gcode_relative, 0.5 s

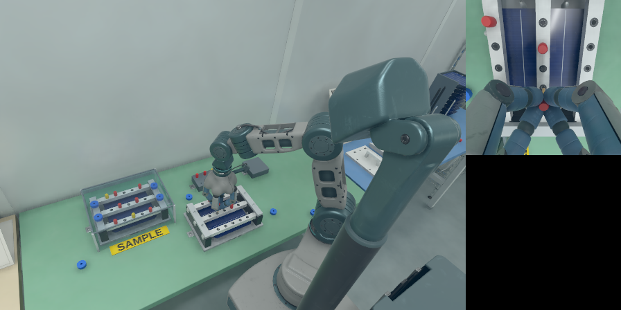R 421 69 114, 0 0 -100, -69 72 0, 8, tips 0 -14 157, 14 0 158, 0 13 158, -13 0 158. Base. Camera -150 453 921, 62 -45 -64, -52 -85 10

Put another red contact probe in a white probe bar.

G91 G1 X1.4 Y1.4 Z-5.3 A0.2 B-0.2 C0.0 S0.0
